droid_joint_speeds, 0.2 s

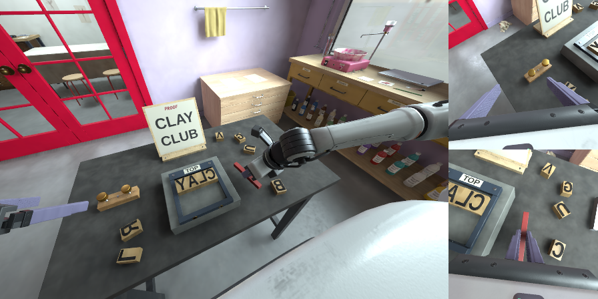R joints 103 73 -122 137 -128 60 63, 413 -255 46, 45 9 -89, 21 -98 1, 15. L joints 25 62 -15 121 -110 78 7, 490 284 122, 50 -29 -82, -50 -86 0, 128. Torso joints 362. Base. Camera 144 -35 495, 65 -30 -70, -42 -91 0

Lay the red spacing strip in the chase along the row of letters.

[0.50, 0.01, 0.32, -0.12, 1.33, 0.12, -1.49, 0.93, 0.01, -0.01, -0.01, -0.01, 0.00, 0.00, -0.01, 0.00, 0.000, 0.000, 0.000, 0.00]
